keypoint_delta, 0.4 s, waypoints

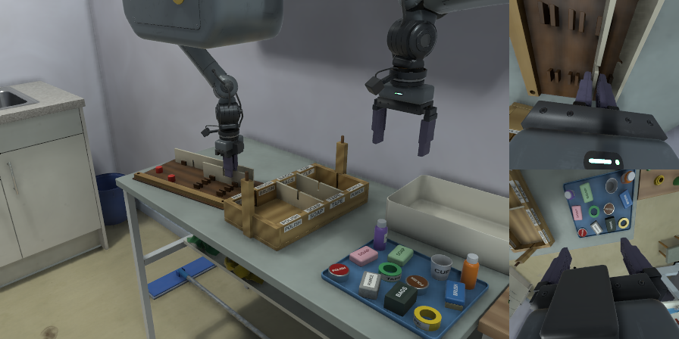R 290 329 870, 0 100 0, 67 0 -74, 94. L -96 615 1389, 0 100 0, 58 0 81, 14. Base. Camera 666, -1 40 92, 100 3 0

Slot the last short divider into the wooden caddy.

R500500500 L500500500491500489507500511 B500500500
